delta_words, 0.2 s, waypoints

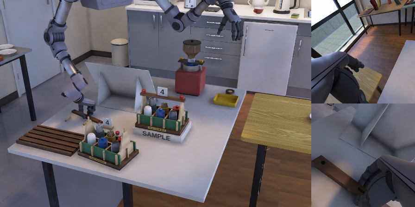R -407 951 1776, 0 100 -1, 59 1 80, 21, tips 15 25 125, 22 61 125, 5 61 125, -11 40 66, -27 37 60. L 372 489 1795, -18 98 -5, -59 -7 81, 96, tips 15 12 123, 26 -105 124, 5 -106 125, -16 -106 122, -40 -102 103. Base. Camera 966, 0 44 90, 100 1 0

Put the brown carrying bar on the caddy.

R right 1 down 2 away 1 tipaway 0 close 17t503527491i499491497m500489496r500500498l500500498 L right 0 B500500500
